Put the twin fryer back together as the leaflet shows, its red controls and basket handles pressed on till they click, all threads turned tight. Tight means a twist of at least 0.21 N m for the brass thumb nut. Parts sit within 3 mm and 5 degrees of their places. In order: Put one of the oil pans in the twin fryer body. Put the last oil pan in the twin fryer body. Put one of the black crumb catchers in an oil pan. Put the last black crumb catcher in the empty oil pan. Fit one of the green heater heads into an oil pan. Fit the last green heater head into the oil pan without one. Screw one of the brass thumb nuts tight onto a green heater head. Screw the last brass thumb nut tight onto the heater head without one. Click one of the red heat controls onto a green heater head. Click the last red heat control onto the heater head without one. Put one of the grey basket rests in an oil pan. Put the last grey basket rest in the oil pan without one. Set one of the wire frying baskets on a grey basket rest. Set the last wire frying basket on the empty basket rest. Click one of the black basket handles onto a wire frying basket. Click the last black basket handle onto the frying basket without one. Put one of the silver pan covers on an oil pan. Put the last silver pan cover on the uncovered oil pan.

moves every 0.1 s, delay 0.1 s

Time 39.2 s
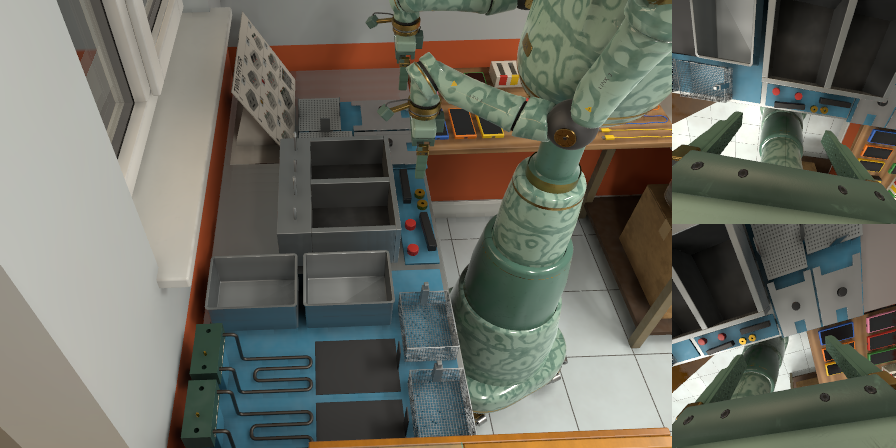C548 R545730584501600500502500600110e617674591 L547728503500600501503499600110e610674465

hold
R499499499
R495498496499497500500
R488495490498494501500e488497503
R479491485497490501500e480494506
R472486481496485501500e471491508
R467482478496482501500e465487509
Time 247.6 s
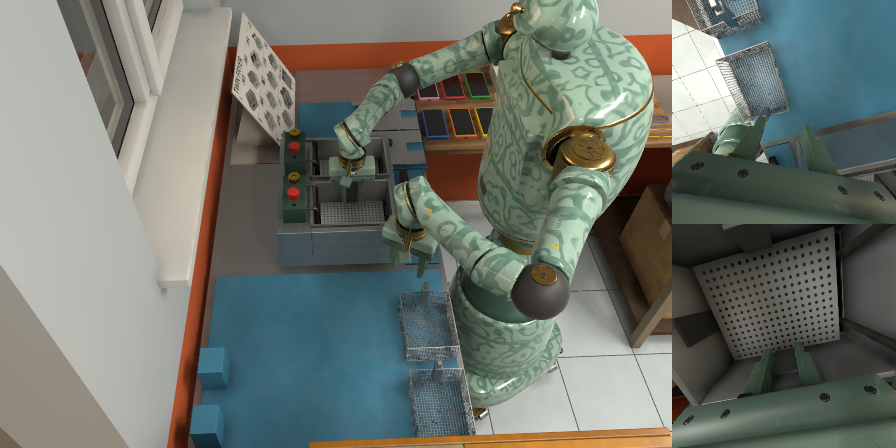C548 R511782522501600500400501496030e546733584 L540760448501600500411501547050e585700391

R500492500 L509508471500490500500
R501483500 L513511461500487500500
R501472500 L516513454500485500500
R501465501 L517514449500484501500
R500466503500502500500e493480504 L517515447500483501500
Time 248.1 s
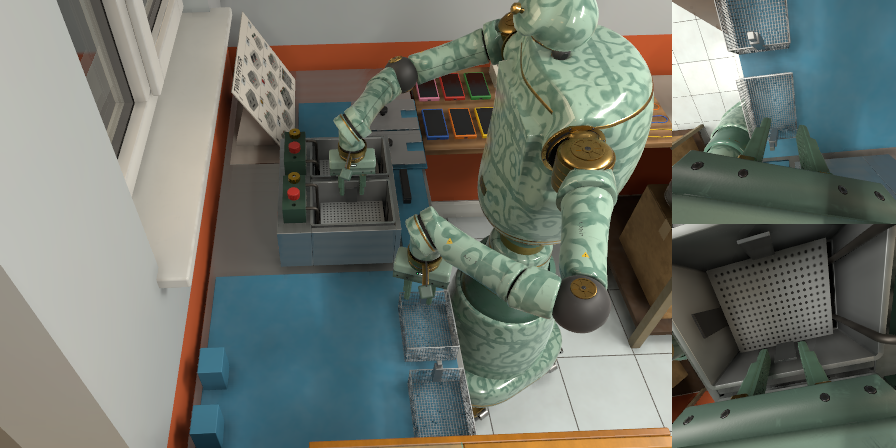C548 R511774522500600500400500495040e544729585 L546765429501600500404500527036e600701385

R501473507500504500510e495485507 L517515448500483500500
R501484517500509500500 L515513453500484500500
R501493529500514500500 L513511459500486500500
R502499541500521499500 L510508470499490500500
R503500549500526499500 L507505480499494500500
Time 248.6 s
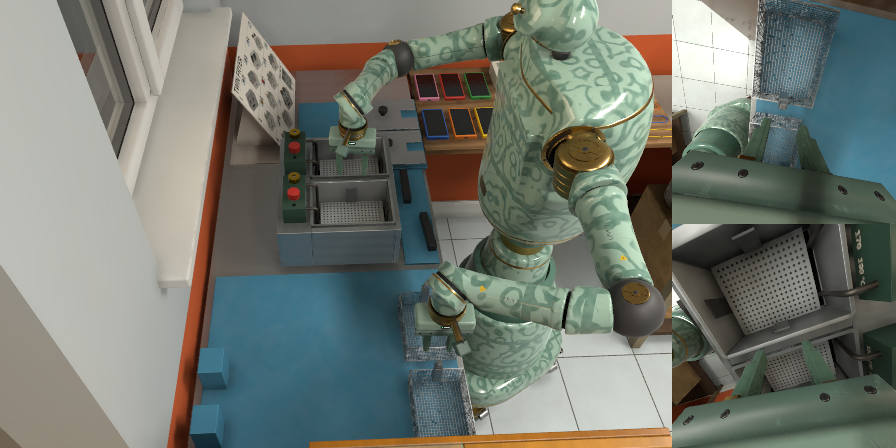C548 R512764530500600500401500511050e542722592 L554772405500600501400500500036e620700383

R503500554500528500500 L503502490499497500500
R502499555500529500500e516495546
R502499555500529499500e519495544
R503500555500529499500e521494542
R503500555500529500500e524493541
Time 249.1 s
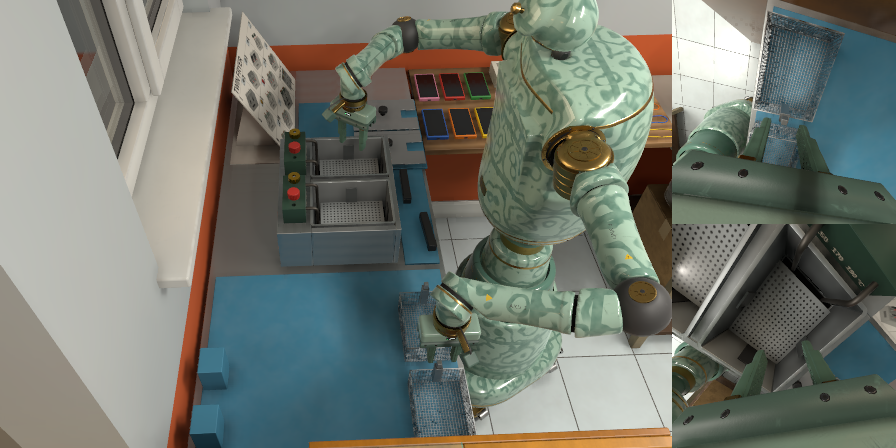C548 R512764558500600500419500558050e549719616 L555773401500600500400500496036e623699383

R503500555500529500500e525493537
R503503554501529499500
R503508553501528499500
R502513552500527500500
R502517550500526500500
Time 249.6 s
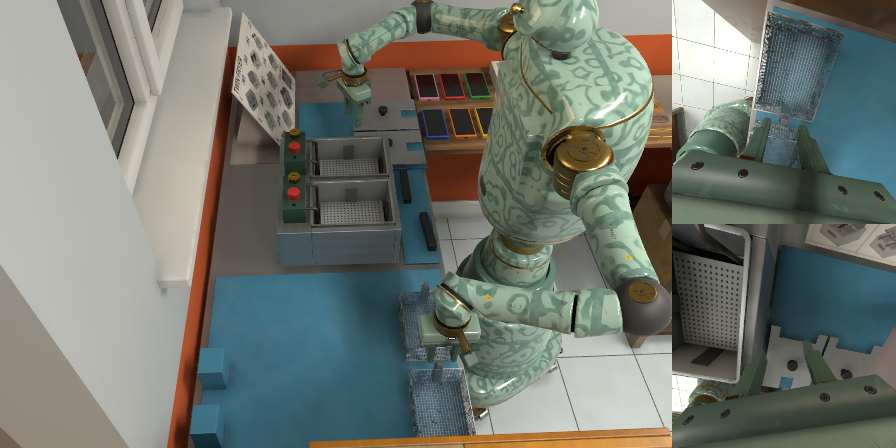C548 R514766586501600500459500591050e562716636 L555773401500600500400500496036e623699383

R503519545500524500500
R502518539501520500500
R501513528501514500500
R501508518500510500500
R501503508
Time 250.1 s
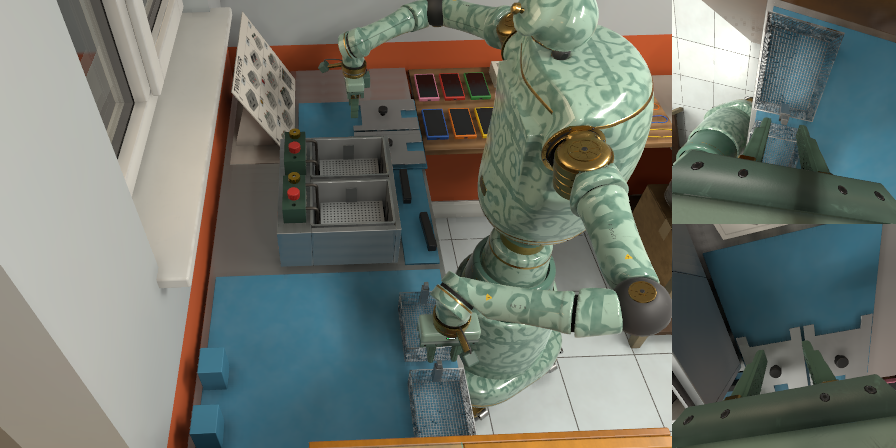C548 R514775606501600500493500600050e574716645 L555773401500600500400500496036e622699383

R500501503 L501500500
hold
hold
L500505501
L499512501
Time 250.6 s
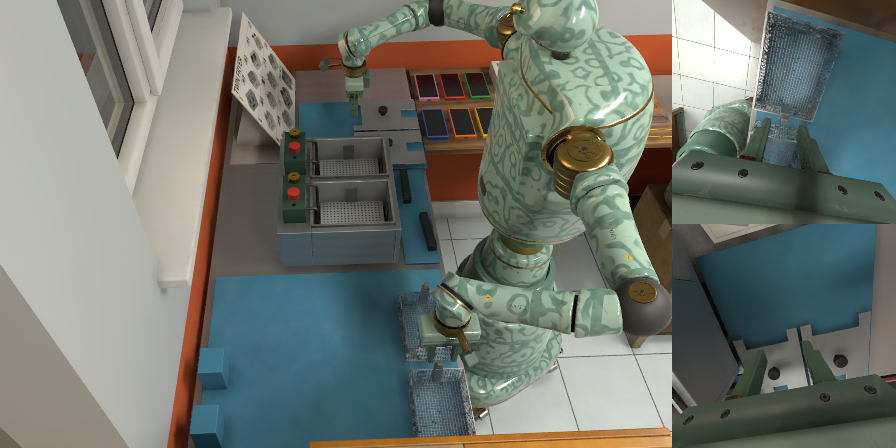C548 R514775607501600500496500600050e575716646 L555773401500600500400500496036e623699383

L499519501
L499523500501501500500
L500524500
L500521500500500501500
L501516501
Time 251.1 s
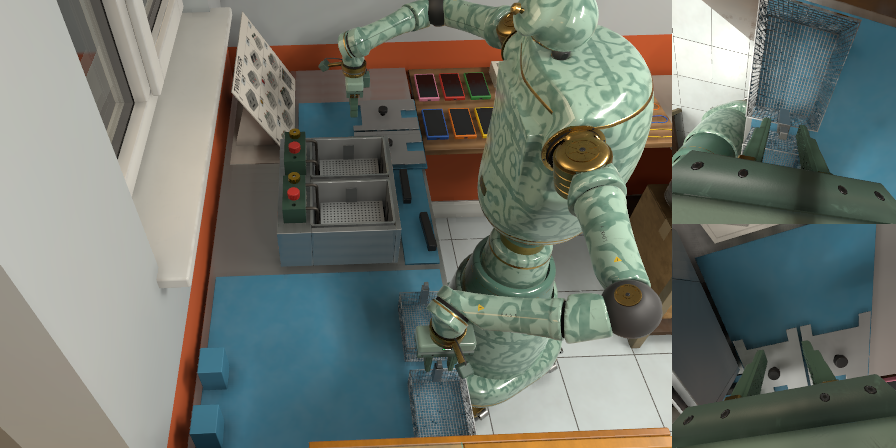C548 R514775607501600500496500600050e575716646 L554784402500600501400500497036e619701383

L501511500
hold
L500501500
hold
L500500501500500500464
hold
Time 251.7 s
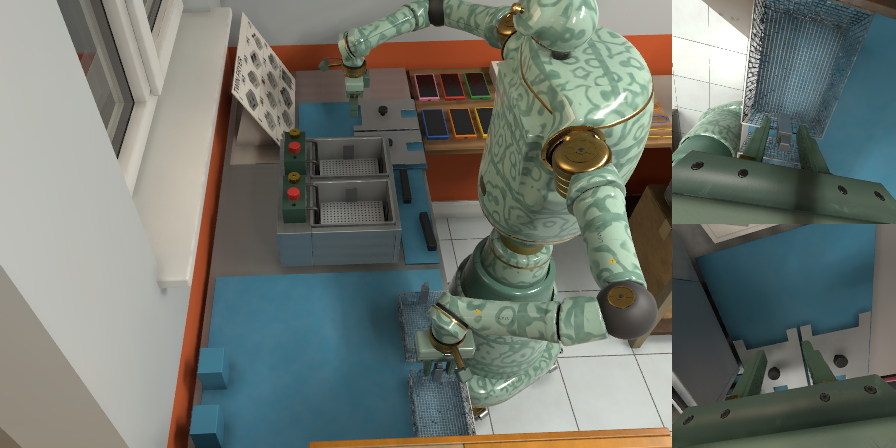C548 R514775607501600500496500600050e575716646 L554788402500600501400500496036e618702383

hold
hold
L500495499
L500488499
L500482500
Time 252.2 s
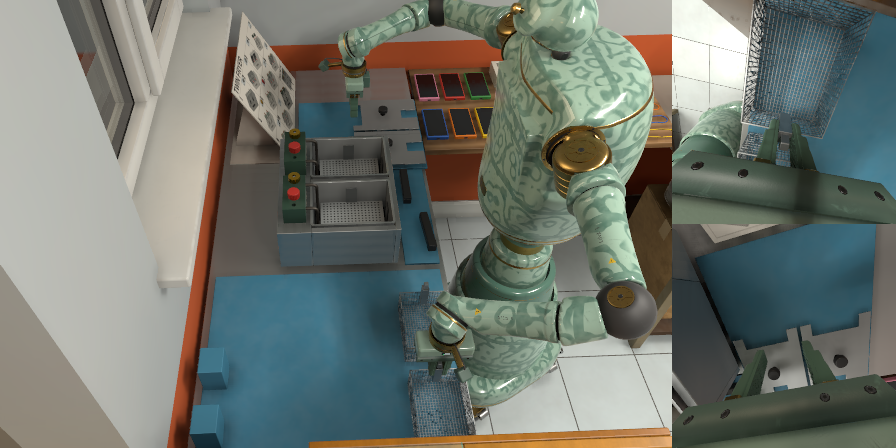C548 R514775607501600500496500600050e575716646 L554788402500600501400500496016e618702383

L501480500
L501485500
hold
L500498500
hold
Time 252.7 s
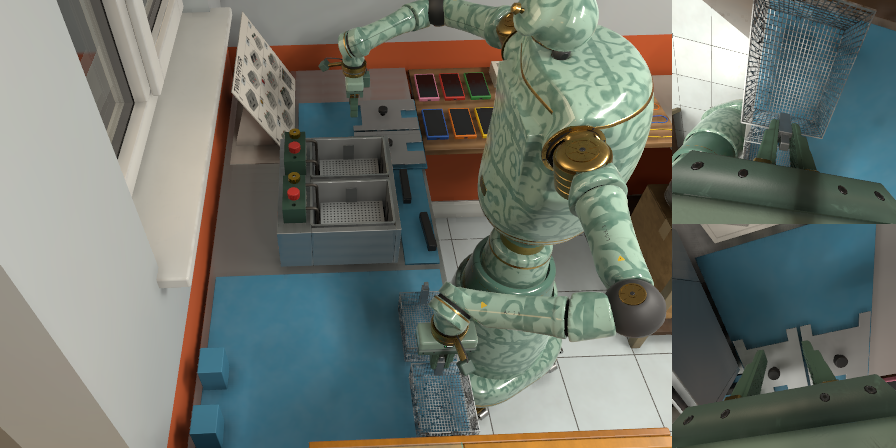C548 R514775607501600500496500600050e575716646 L555781402500600501400500496016e620700382

hold
L500492504499502500500
L498483508499503500500
L496473516500507500500
L495468525500510500500
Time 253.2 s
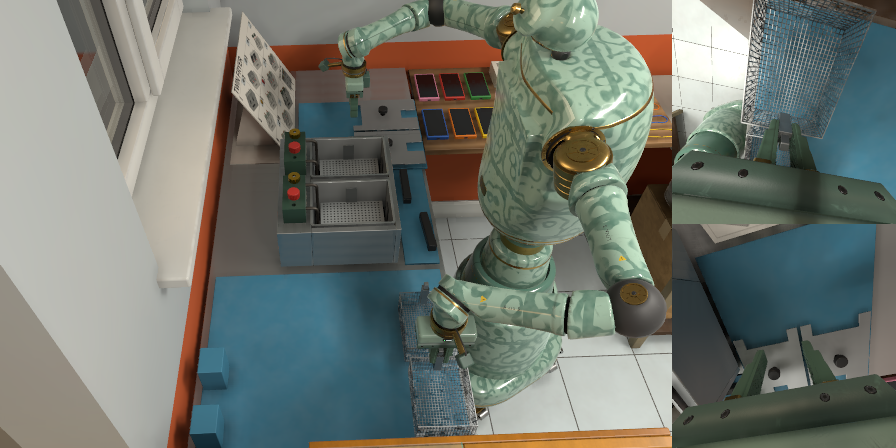C548 R514775607501600500496500600050e575716646 L554777404500600501400500499016e620700383

L492469536500515500500
L490474545500519500500
L488478551500522500500
L488481553500522500500e459500506
L488482553500522500500e455500510
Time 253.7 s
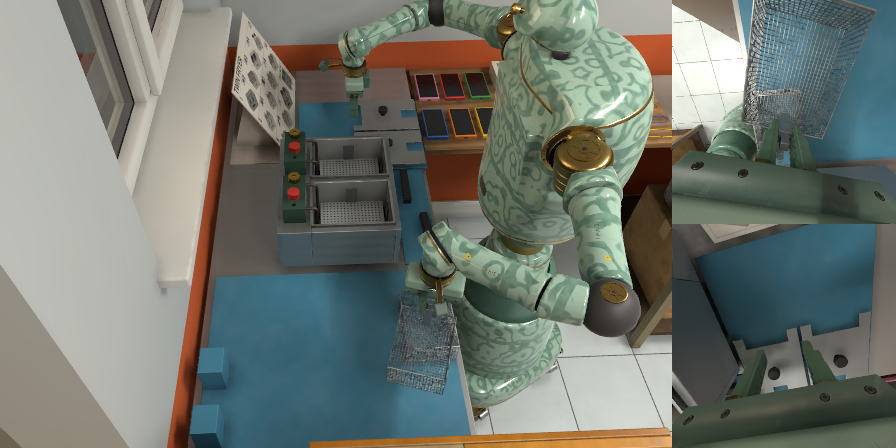C548 R514775607501600500496500600050e575716646 L549763425500600501405500530016e611701383

L488482552500522500500e452499514
L489483553500522500500
L489483553500522500500
L489482553500522500500
L489482553500522500500
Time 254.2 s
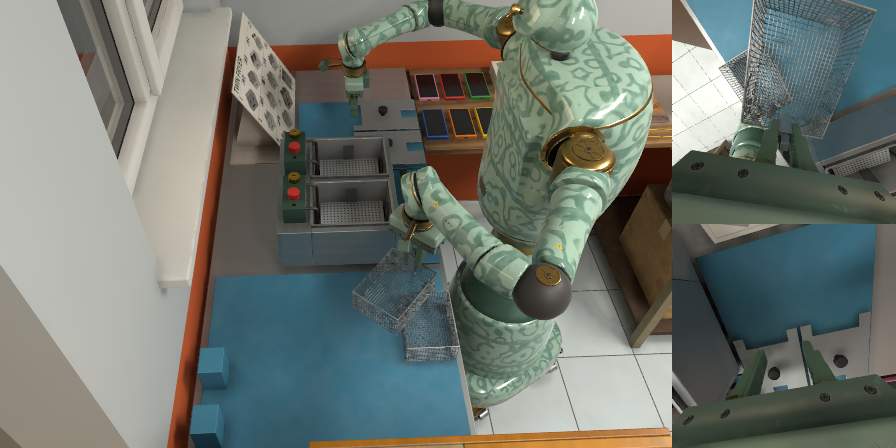C548 R514775607501600500496500600050e575716646 L543754452501600500424500565016e586700391

L489482553500522501500
L489483553500522501500
L489483552500522501500
L489483552500522500500
L489483552500522500500e468495545
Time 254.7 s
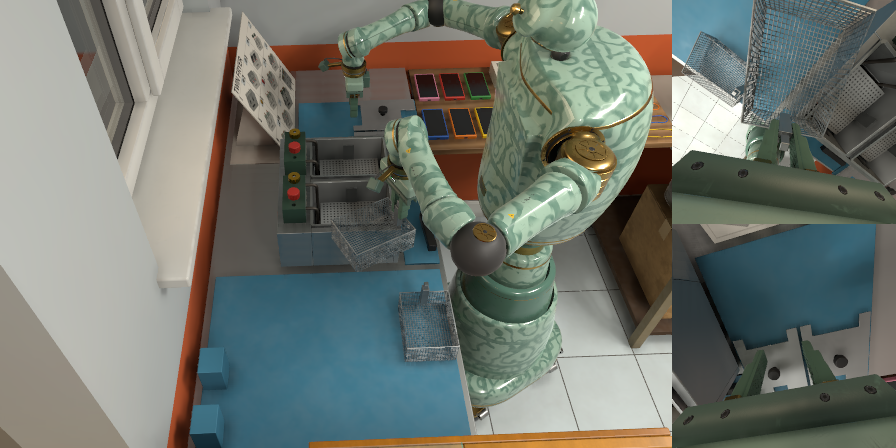C548 R514775607501600500496500600050e575716646 L537745479501600499456501590016e562695409

L489484550500521501500
L490489543501518501500
L492494534501514501500
L495498524500510500500
L496501517500508500500
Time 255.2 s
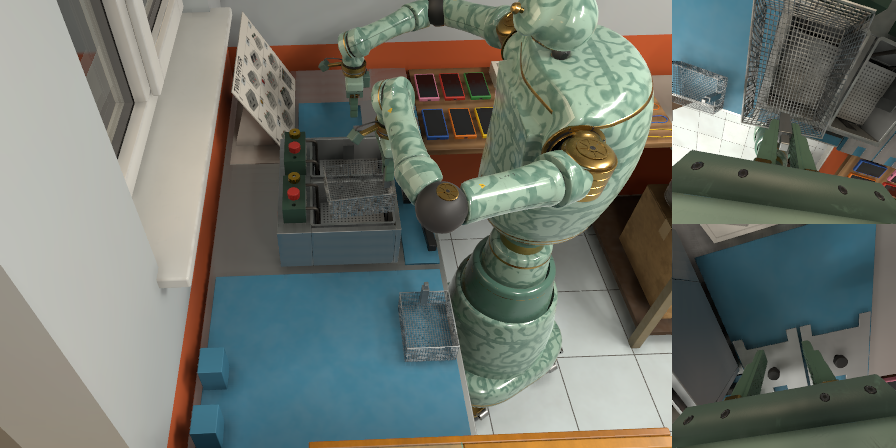C548 R514776607501600500496500600050e575716646 L531740502500600499487501599016e549693431

L496510515500507501500
L497519515501506501500
L498521510500504501500
L499517504e499518503
L501509500e500512500
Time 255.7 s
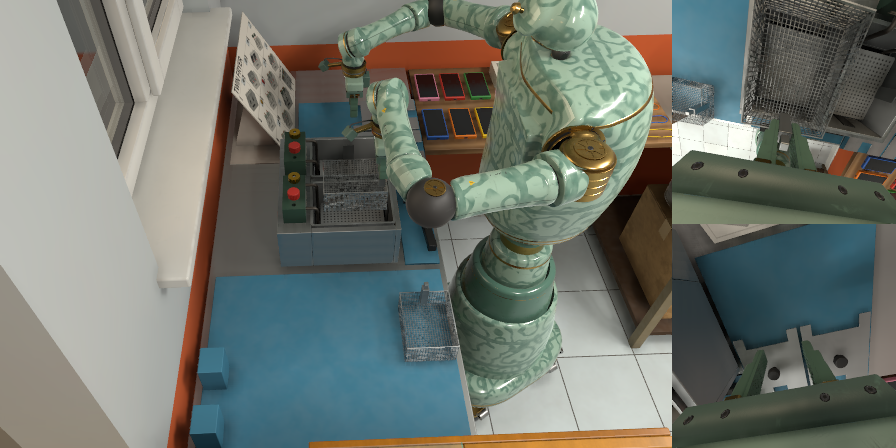C548 R514776607501600500496500600050e575716646 L530746509500600499497501600016e546698438

Le501505498
hold
hold
L500505499501500500500
L499510498
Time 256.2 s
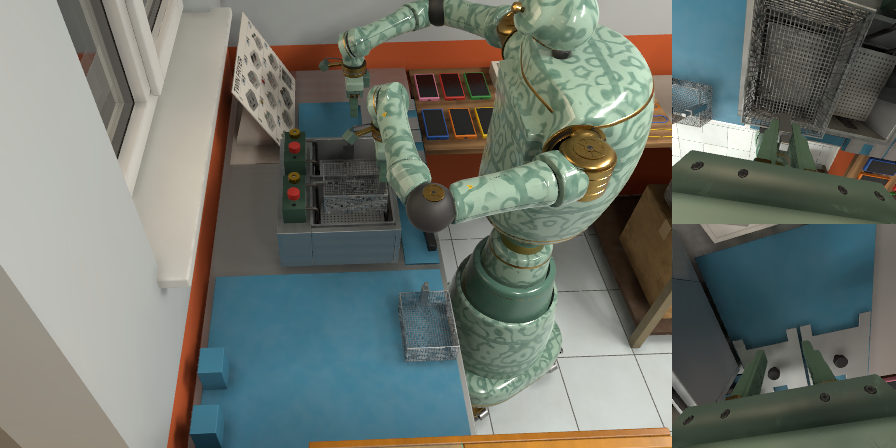C548 R514775607501600500496500600050e575716646 L530749509500600499497501600016e546701438

L499514498
L500516499
L501524500
L500530500
L500530499
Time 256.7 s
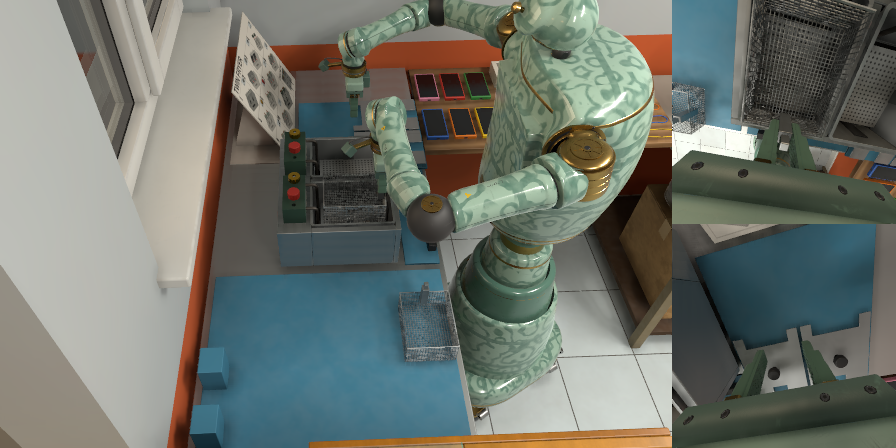C548 R514775607501600500496500600050e575716646 L529759508501600500497500600016e547707438

L500525500
R501499500 L500518500
L500512500
L500506500
hold
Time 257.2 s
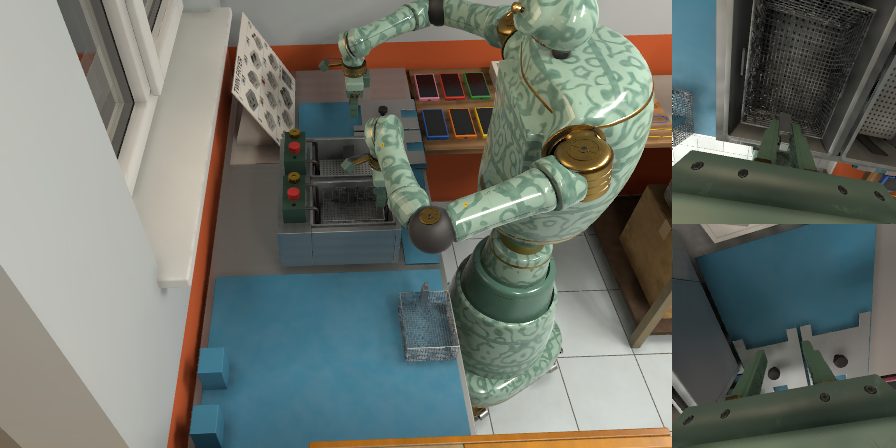C548 R514775607501600500496500600050e575716646 L529770508501600500497500600016e548716438

hold
L501499500500500499510
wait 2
L500500499
L500499500
L500492500e499499499
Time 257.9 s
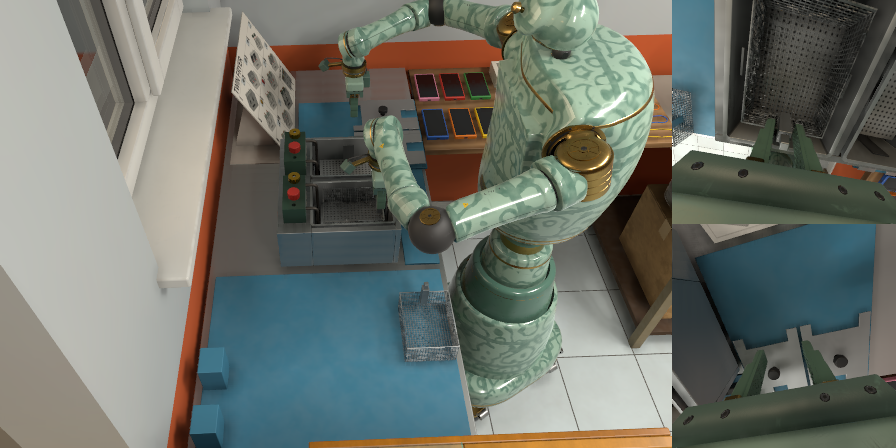C548 R514775607501600500496500600050e575716646 L529770508501600500497500600026e548716438

L500483500500500501500
L500472500
L500465500
L501467498
L503475494501500500510
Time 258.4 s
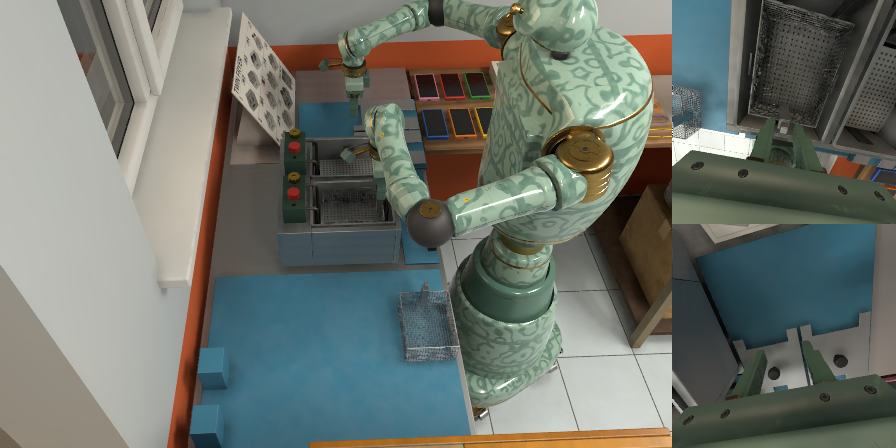C548 R514775607501600500496500600050e575716646 L529760508500600500497500600026e547709438

L507488485
L511498475
L515506464e515507466
L518511456e522511458
L520515452e527513456
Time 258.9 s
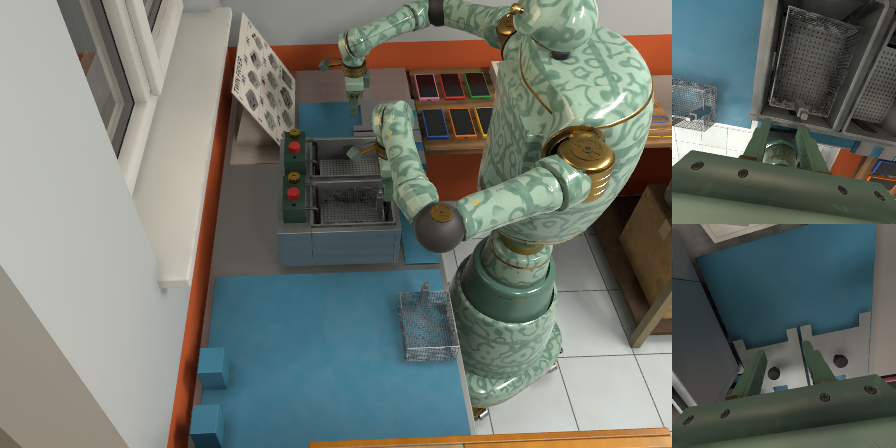C548 R514775607501600500496500600050e575716646 L533755498500600501497499600036e550706427

L521518452499499500500e531513456
L521520452e535513458
L520520452e540511459
L520520452e544509461
L520519453e546506464
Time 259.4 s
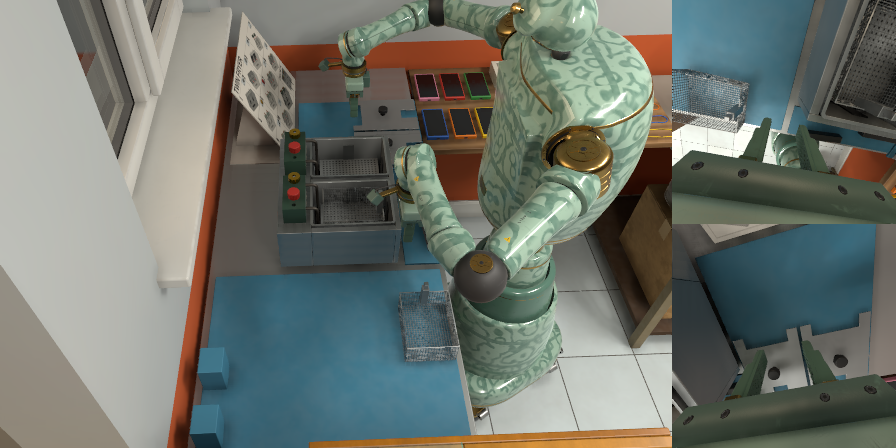C548 R514775607501600500496500600050e575716646 L543764474500600501496499600036e568712405

L519518457
L516515463
L512511473
L508507482
L504504491
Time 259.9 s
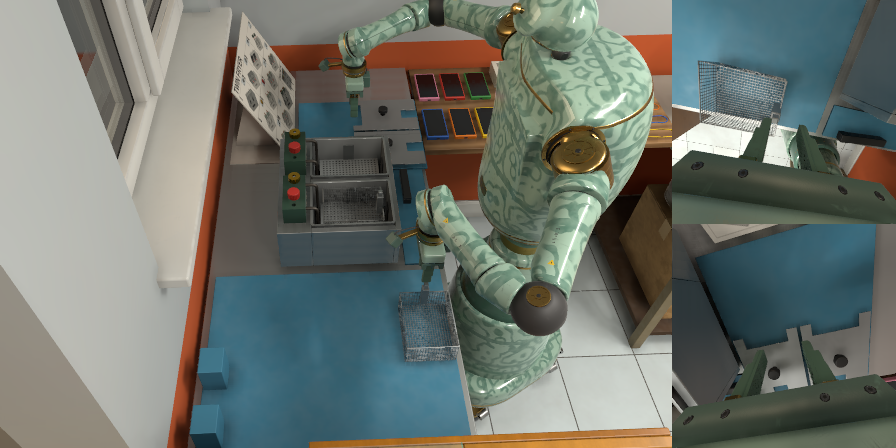C548 R514775607501600500496500600050e575716646 L552772454500600501496499600036e589713391

hold
hold
L500499501
L500500500
L500505500
L500511500
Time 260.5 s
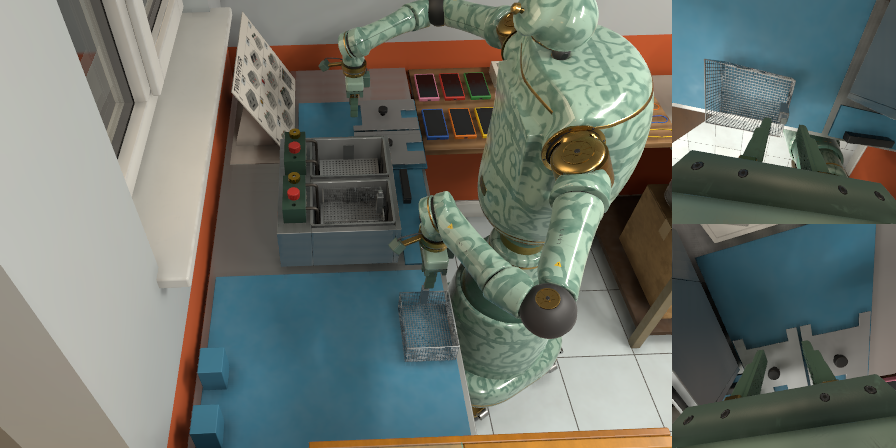C548 R514775607501600500496500600050e575716646 L553773452500600501496499600036e591713390

L500518501499500500500
L500523500
L501523500
L501520500
L501515500
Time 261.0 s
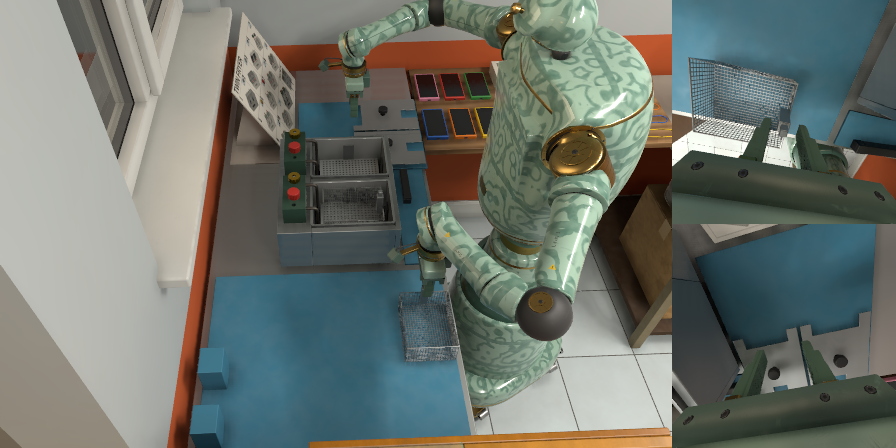C548 R514775607501600500496500600050e575716646 L553783452500600500496500600036e591717391

L500511500
L500506500
hold
hold
L501499500500500500464
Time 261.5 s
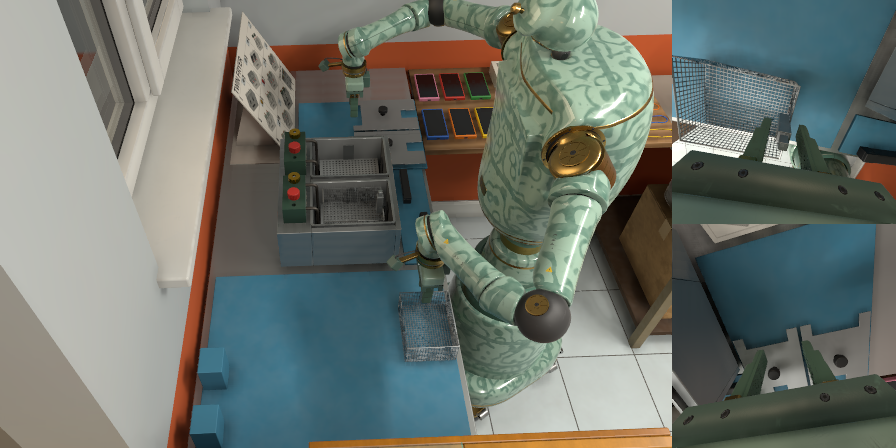C548 R514775607501600500496500600050e575716646 L553788452500600500496500600036e591720391

hold
hold
hold
L500498500
L500491500
L500484500
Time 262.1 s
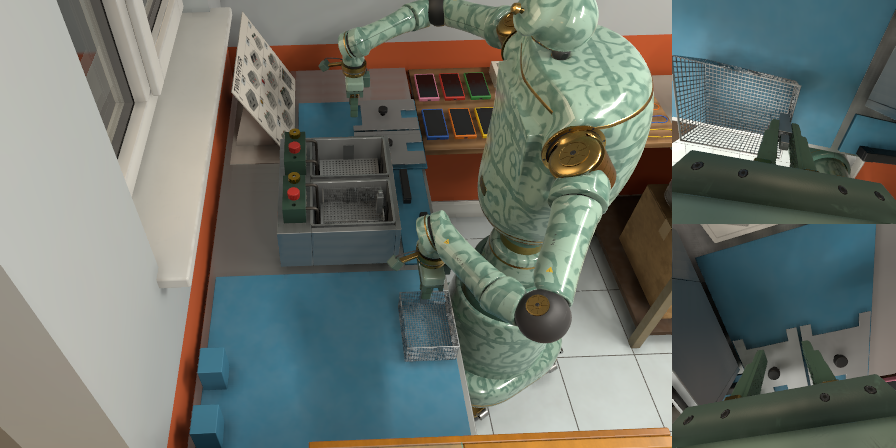C548 R514775607501600500496500600050e575716646 L553788452500600500496500600015e591719391

L500481500
L500483500
L500489500
hold
hold
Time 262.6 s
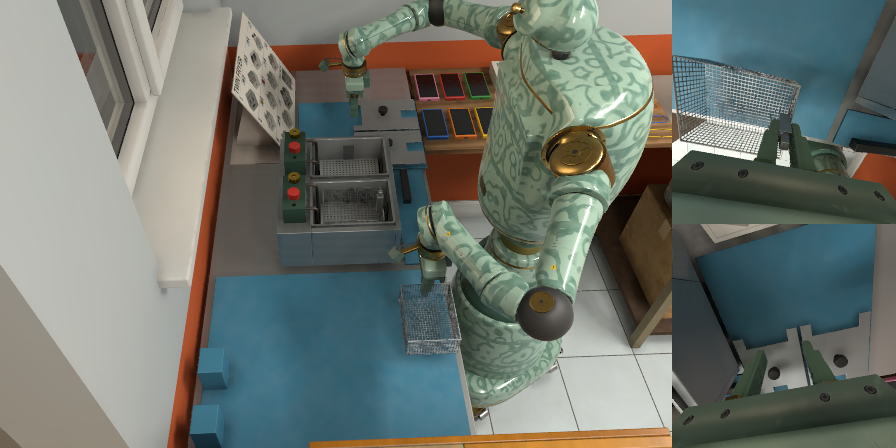C548 R514775607501600500496500600050e575716646 L553780452500600500496500600015e591716391

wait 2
L499493504500502500500
L498485510500505500500
L496476518499508500500
L495469524499511500500
L493462530500513500500
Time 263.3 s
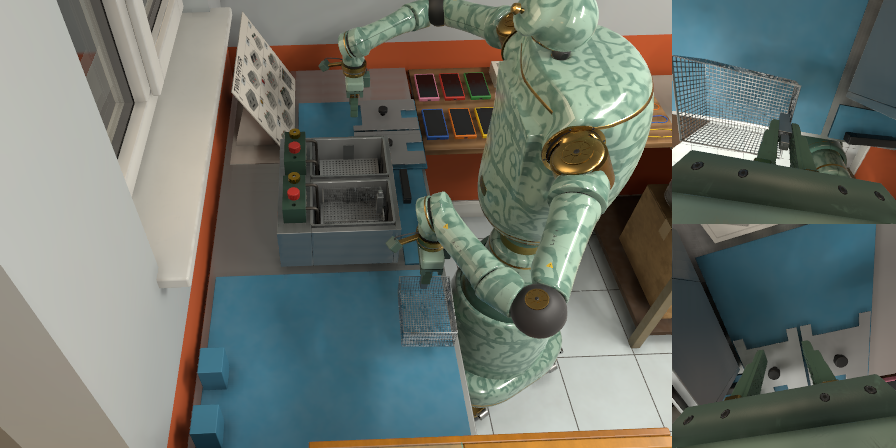C548 R514775607501600500496500600050e575716646 L552775456500600500502500600015e587715392

L492459532500514500500
L492457533500515500500
L492458534500516500500
L491460537500517500500
L490464540500518500500
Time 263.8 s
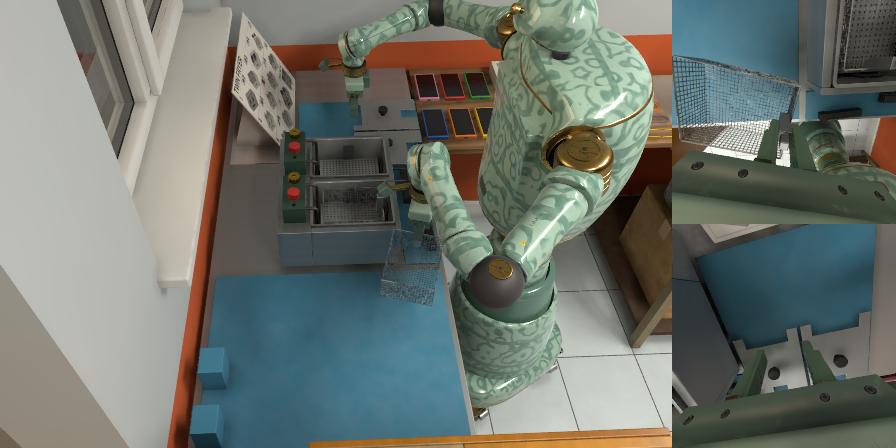C548 R514775607501600500496500600050e575716646 L548755472500600500528500596015e569707403

L490470544500520500500
L489476547501522501500e469490544
L488484550500523501500e471497548
L488491551500523500500e475502550
L488496553500523500500
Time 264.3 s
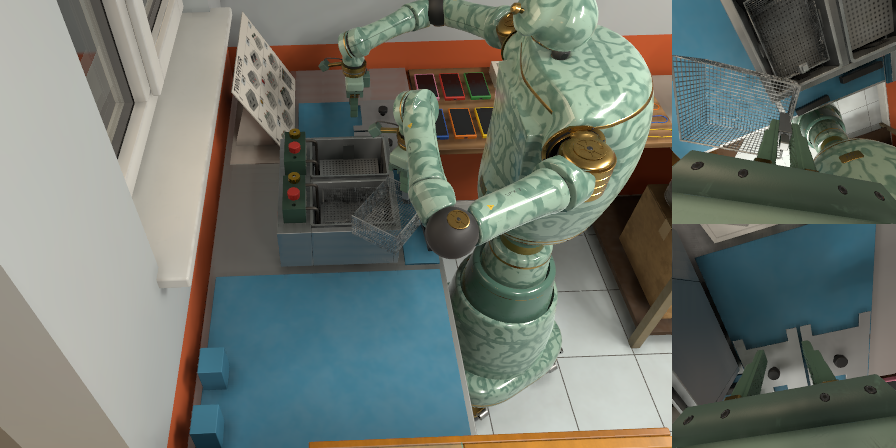C548 R514775607501600500496500600050e575716646 L542740495500600500561500579015e552699424

L488499553501524501500
L488500552501524501500
L487500552500524501500e491512555
L487500553500524501500
L487501553500524501500
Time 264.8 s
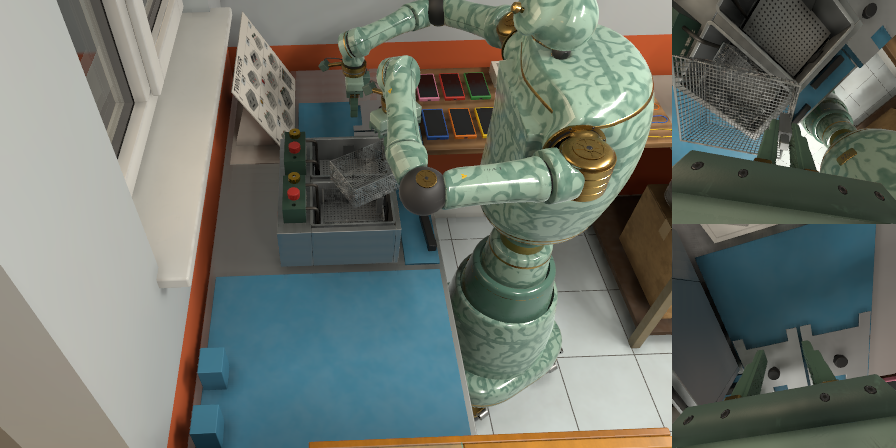C548 R514775607501600500496500600050e575716646 L535739522501600500589500546015e543702452

L487501550501523501500
L489504546501521501500
L491512536500516501500
L493519524500511501500e508514525
L496521511
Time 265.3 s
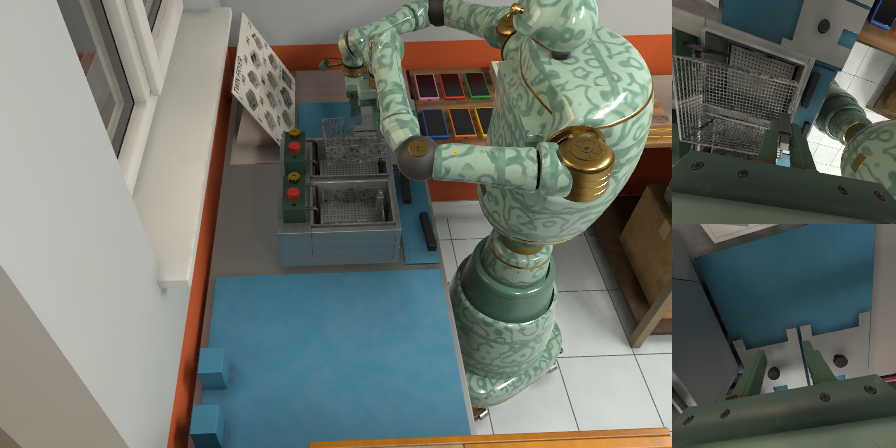C548 R514775607501600500496500600050e575716646 L529741547501600499600499509015e545706479

L498517503
L499510500500500501500
L500504499
hold
L500499499
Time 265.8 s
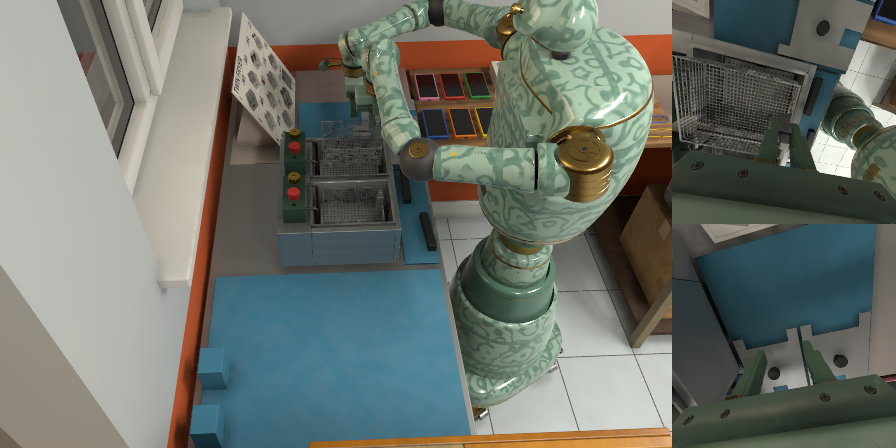C548 R514775607501600500496500600050e575716646 L528749550501600499600499503015e547711482

hold
hold
L500505500501500501500
L499511499502500502500
L499515499502500501500
L500516500
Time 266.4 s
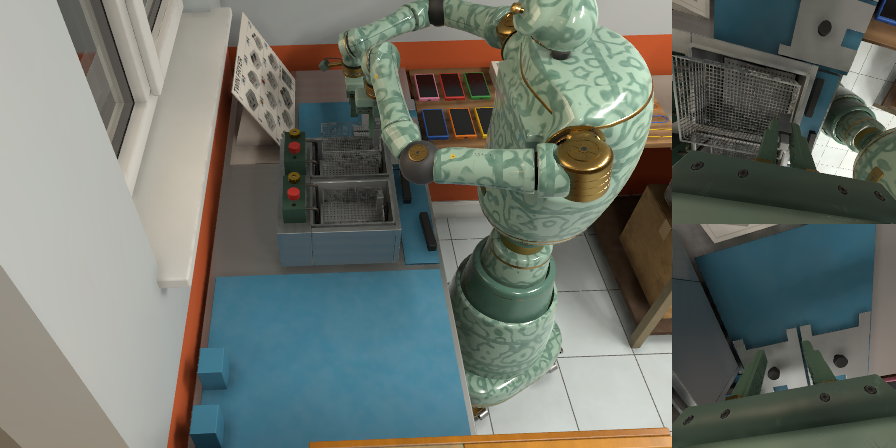C548 R514775607501600500496500600050e575716646 L528751550499600501600501504015e547714481

L500523500
L500530500e508525501
L500530499
L500525500
L500518500
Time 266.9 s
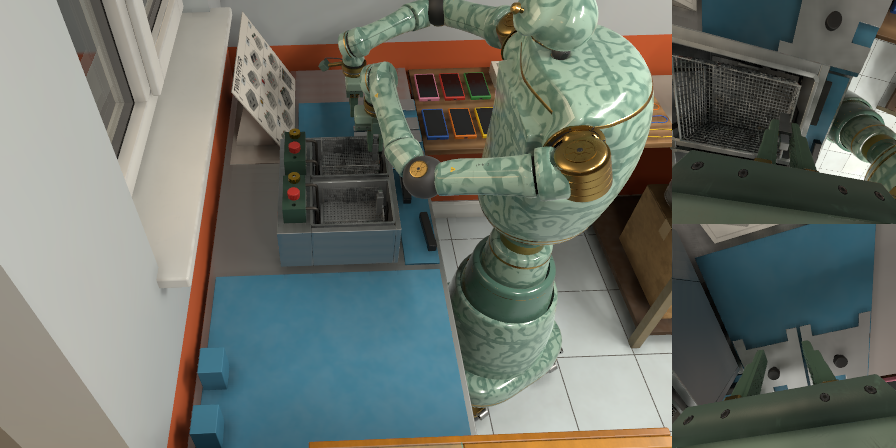C548 R514775607501600500496500600050e575716646 L527764550500600502600500504015e550724481

L500512500
L500506500
hold
hold
hold
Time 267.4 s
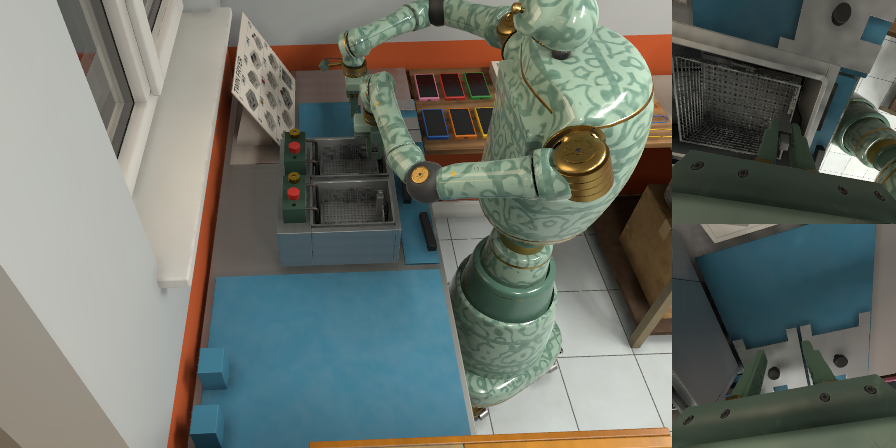C548 R514775607501600500496500600050e575716646 L527770550500600501600500504015e551727482

L500501499501500500511
hold
hold
hold
L501495500
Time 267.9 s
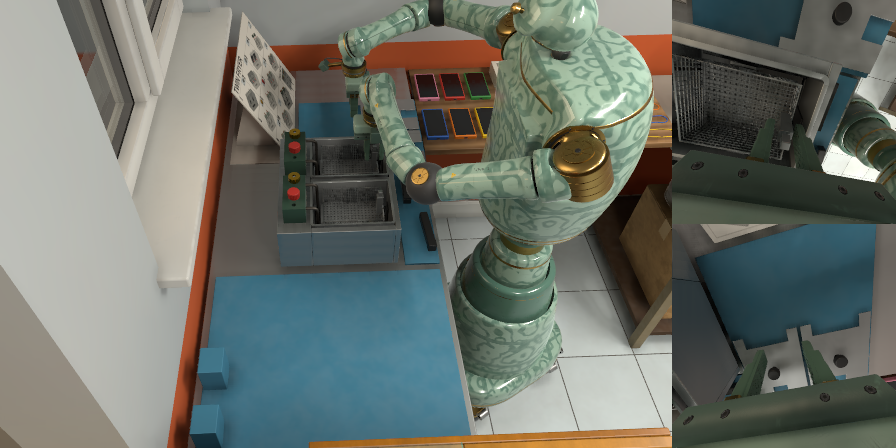C548 R514775607501600500496500600050e575716646 L527770550500600502600500504026e551728481

L501488500
L500478500
L500468500
L501466500
L503470500500500501500
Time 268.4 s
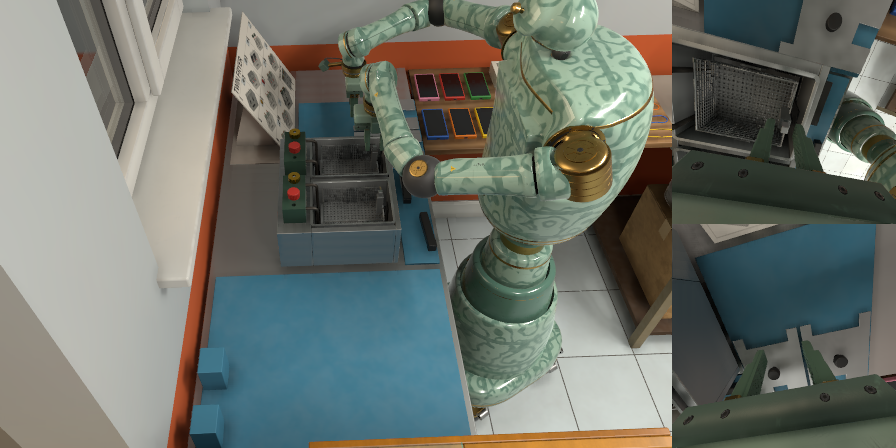C548 R514775607501600500496500600050e575716646 L527760550499600502600500504026e549722481

L508480498500500502508
L515491494500500503500e497497492
L524503491499500504500e498505487
L533511489499500506500e498508484
L534515488499500506500e499509485
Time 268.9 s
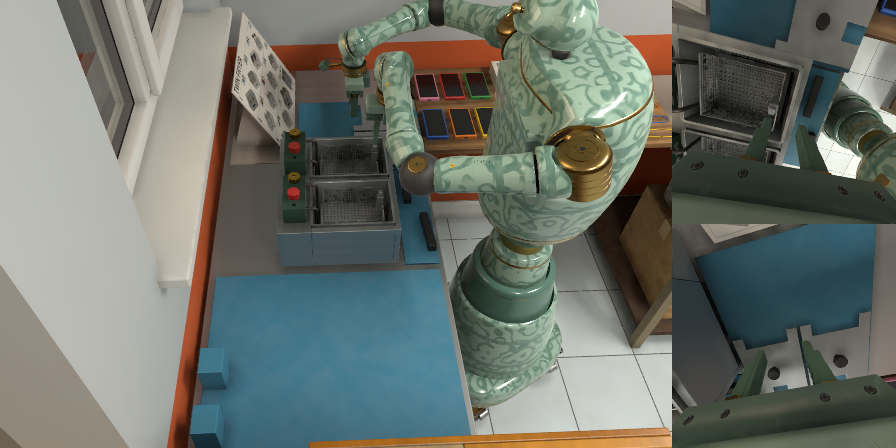C548 R514775607501600500496500600050e575716646 L535755547494600501600506504034e547717478

L529516490500500504500
L522515493500500503500
L515514495499500502500
L512516496499500502500
L513523495499500502500
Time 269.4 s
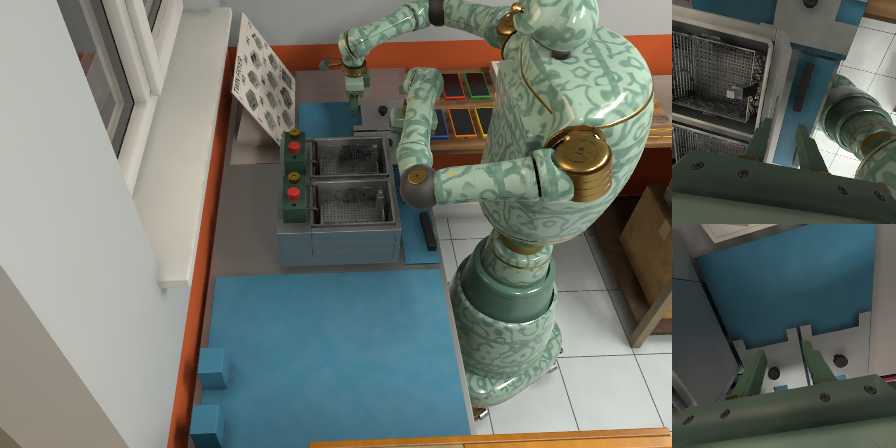C548 R514775607501600500496500600050e575716646 L546762543486599500599514504034e547722472

L512533496500500502500e510529496
L509544497e516539495
L504548498e519540496
L501544499e519534496
L501535500e516526498
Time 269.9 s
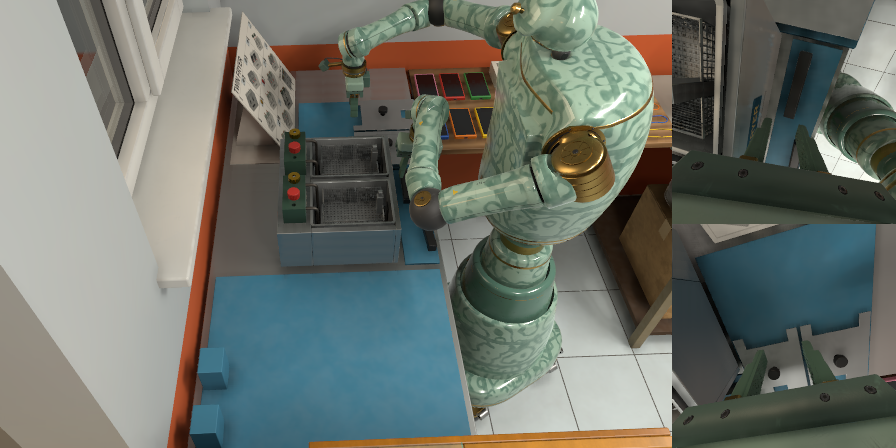C548 R514775607501600500496500600050e575716646 L550782542484599500599516504034e553737470

L501524500500501501500
L501514500
hold
hold
hold
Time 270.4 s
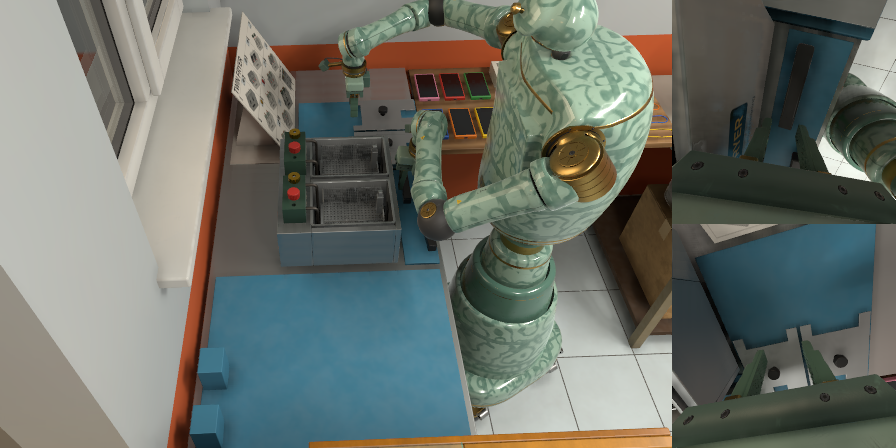C548 R514775607501600500496500600050e575716646 L551792542484599500599516503034e558745470

L500506499
L500513499500500499500
L501518499
L501520499
L501517499
L501512499
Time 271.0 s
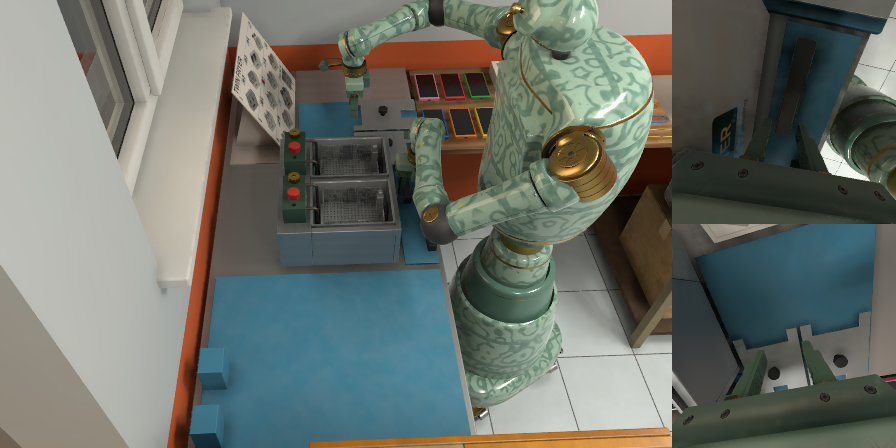C548 R514775607501600500496500600050e575716646 L551798542485599500599515503034e560748469

L500506500
hold
hold
L501499500500500500466
hold
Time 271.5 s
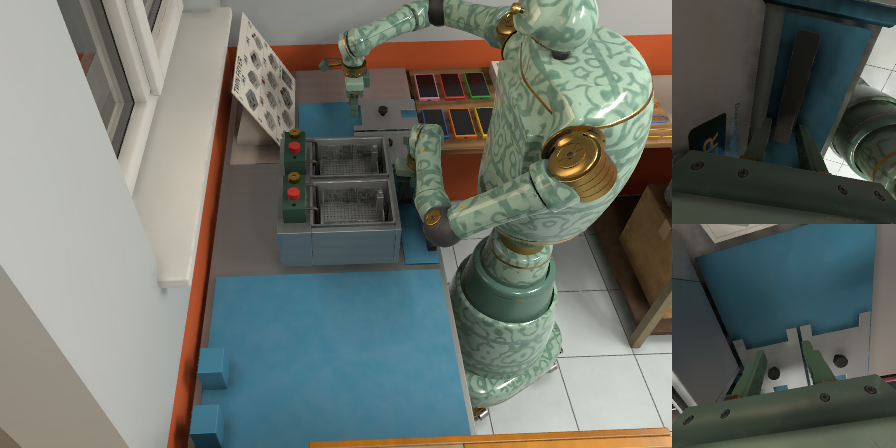C548 R514775607501600500496500600050e575716646 L551802542485599500599515503034e562749469

hold
hold
L500499500
L500492500
L500484500
L500481500
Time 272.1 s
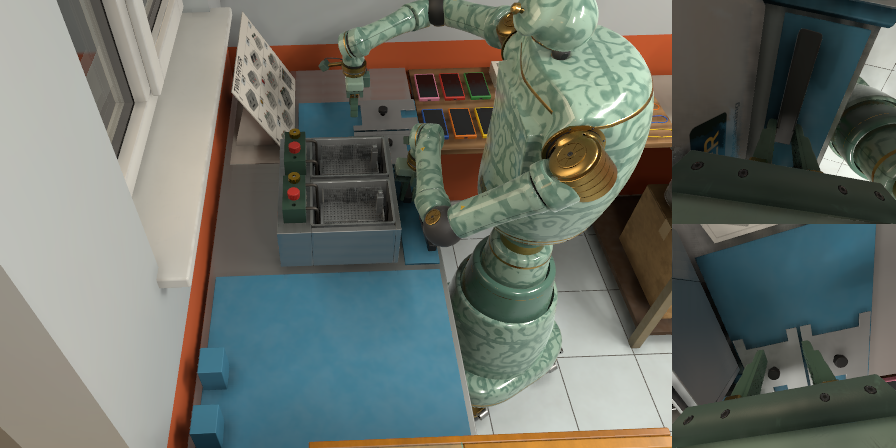C548 R514775607501600500496500600050e575716646 L551801542485599500599515503021e561749469

L501483500
L501490500
hold
hold
L500491500
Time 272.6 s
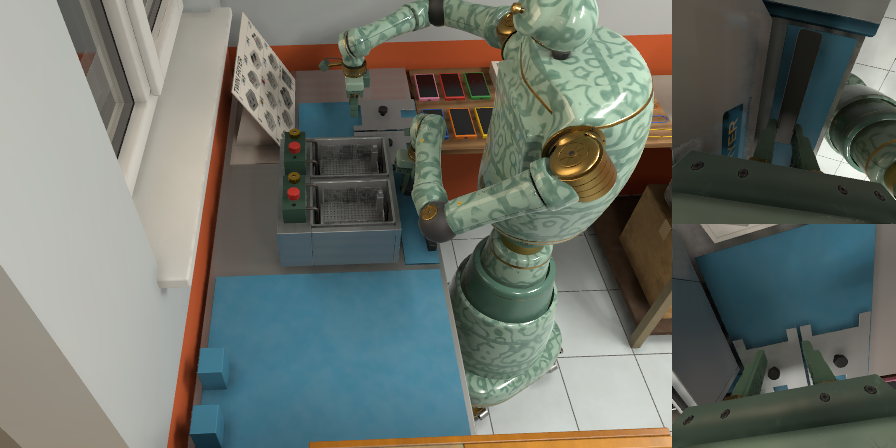C548 R514775607501600500496500600050e575716646 L551794542485599500599515503021e559746469

L499481500500501500500
L497467501500506500500e489483502
L495457502500511499500e486476503
L492449504500517498500e483470504
L488446505499523497500e483467505
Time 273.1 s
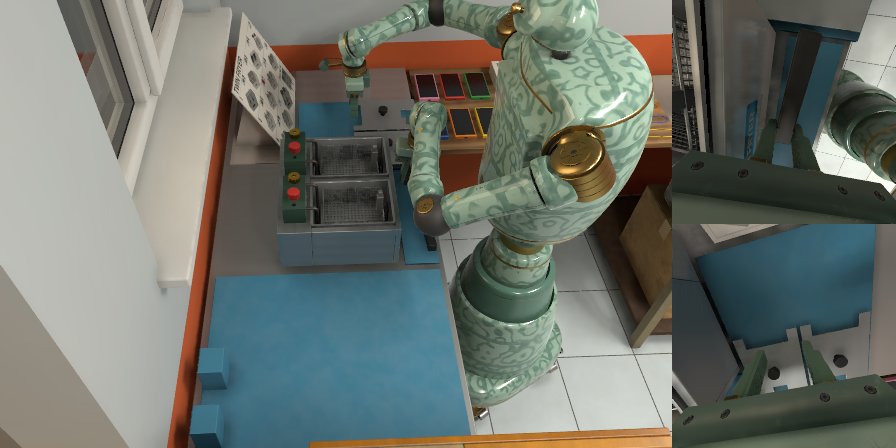C548 R514775607501600500496500600050e575716646 L550782542485599501599515495021e554739470

L484451507499531497500e487473507
L481458508498537497500e493480509
L480468508498541497500
L479474508498544497500e496484512
L478484507497545497500e496482511
